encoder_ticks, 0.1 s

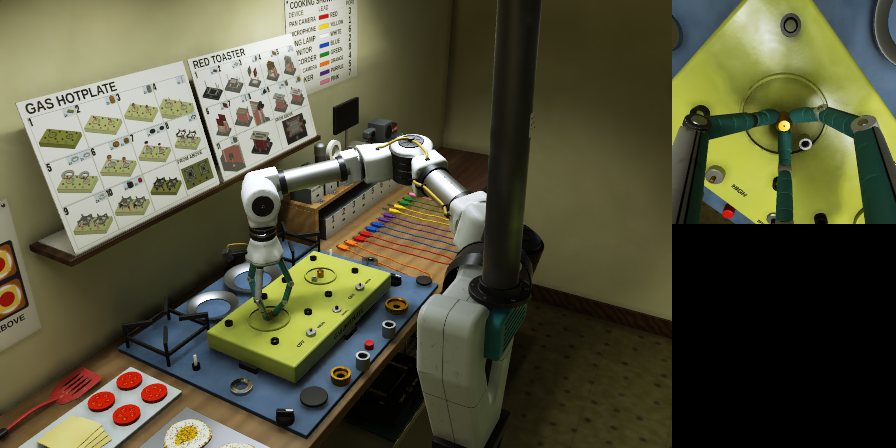R joints 104 42 -106 89 -81 82 -63, 562 -164 87, 0 0 -100, 32 -95 0, 13, tips 0 -13 199, 11 6 200, -11 8 199. Torso joints 341. Base. Camera -216 776 914, 48 -76 -44, -85 -53 -1
3235,2527,843,3064,1124,2983,1327,13,0,-13,199,11,6,200,-11,8,199,341,0,0,2048

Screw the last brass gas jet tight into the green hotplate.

3250,2519,819,3062,1137,2973,1770,0,0,-9,197,3,3,196,-5,1,196,342,0,0,2048
